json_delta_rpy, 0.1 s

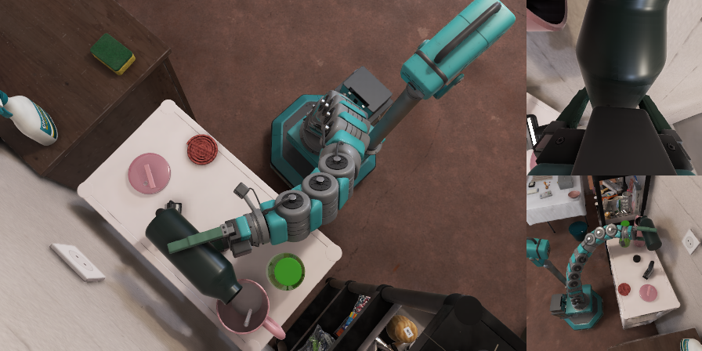R 663 82 1148, 90 -42 13, -19 -10 98, 75. Camera 568 212 1974, -15 -15 -98, -73 68 0

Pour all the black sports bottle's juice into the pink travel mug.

{"arm": {"position": {"x": -0.5, "y": 0.1, "z": 1.2}, "rotation": {"roll": -0.6, "pitch": 0.0, "yaw": 0.0}, "grip": 0.88}}
